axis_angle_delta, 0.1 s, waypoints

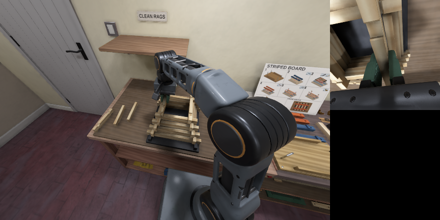R 425 261 1025, 0 0 -100, 0 100 0, 15. Base. Camera 17 182 1398, 66 13 -74, 20 -98 0

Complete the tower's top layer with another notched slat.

position: 0.0 0.1 -1.8; rotation: 0.37 0.14 -0.92 0.9; gripper: 0.1
base: 0.0 0.0 -0.1
